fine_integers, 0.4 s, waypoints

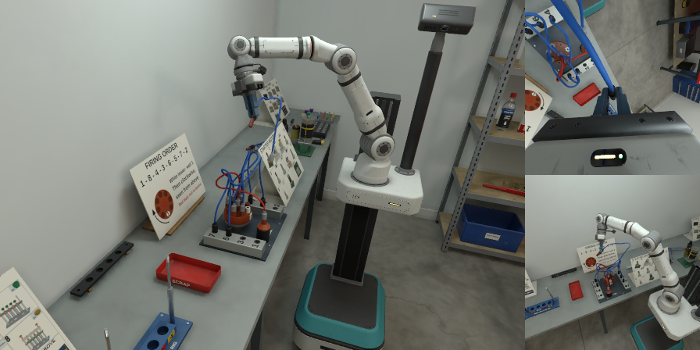R 409 -433 1324, 26 37 -89, 32 84 45, 13. Base. Camera 1585 -61 1716, -86 -24 -45, -30 95 6
40863,-43261,132374,5624,28264,6363,1288,0,0,0

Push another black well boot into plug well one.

40858,-43131,132356,5667,28322,6430,31,4,0,0
